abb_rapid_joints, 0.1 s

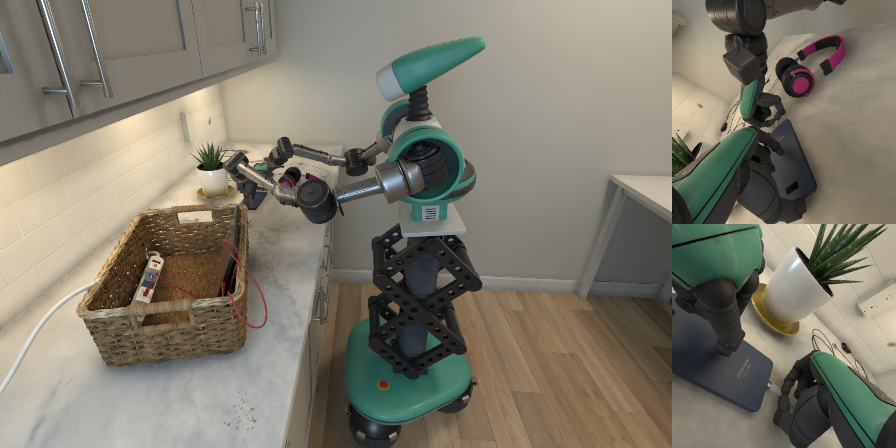R joints 45 32 -35 99 15 -88 40, 589 -218 910, 3 -15 -99, 98 -18 6, 0, tips 18 38 106, 19 52 107, 7 43 69, -10 40 62, -21 39 56. L joints 74 9 -58 56 86 -68 -60, 595 -68 933, 15 -10 -98, 5 99 -10, 44, tips 17 -6 124, 15 -87 125, 6 -44 74, -10 -40 67, -21 -39 59. Torso joints 259. Base. Camera 211 1142 1494, 5 -88 -47, -100 -6 1
T_ROB_R: MoveAbsJ [44.9,31.6,-35.3,99.5,14.6,-88.1,39.5], vmax, fine, tool0;
T_ROB_R: g_MoveTo 0.0;
T_ROB_R: Set_thumb [17.7,37.9,105.9];
T_ROB_R: Set_index [19.4,52.2,107.4];
T_ROB_R: Set_middle [6.8,43.2,69.5];
T_ROB_R: Set_ring [-9.6,40.2,61.7];
T_ROB_R: Set_little [-21.3,39.5,55.8];
T_ROB_L: MoveAbsJ [73.8,8.5,-58.0,56.3,86.4,-68.2,-60.3], vmax, fine, tool0;
T_ROB_L: g_MoveTo 44.0;
T_ROB_L: Set_thumb [17.1,-6.2,124.1];
T_ROB_L: Set_index [14.6,-86.9,125.2];
T_ROB_L: Set_middle [6.3,-43.5,74.2];
T_ROB_L: Set_ring [-10.0,-39.9,66.6];
T_ROB_L: Set_little [-21.1,-39.4,59.2];
Set_torso [258.6];
Set_base [0.0,0.0,0.0];

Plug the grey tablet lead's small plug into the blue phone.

T_ROB_R: MoveAbsJ [44.9,31.7,-35.2,99.4,15.0,-87.6,39.1], vmax, fine, tool0;
T_ROB_R: Set_thumb [18.2,40.8,104.7];
T_ROB_R: Set_index [19.9,49.1,106.1];
T_ROB_R: Set_middle [6.8,44.2,67.5];
T_ROB_R: Set_ring [-9.7,41.2,60.6];
T_ROB_R: Set_little [-21.2,40.2,55.1];
T_ROB_L: MoveAbsJ [73.6,7.8,-58.8,54.6,85.9,-68.2,-60.8], vmax, fine, tool0;
T_ROB_L: g_MoveTo 28.5;
T_ROB_L: Set_thumb [18.3,-9.7,124.5];
T_ROB_L: Set_index [17.0,-78.5,125.6];
T_ROB_L: Set_middle [6.3,-43.6,73.9];
T_ROB_L: Set_ring [-10.0,-39.8,66.6];
T_ROB_L: Set_little [-21.5,-39.5,58.4];
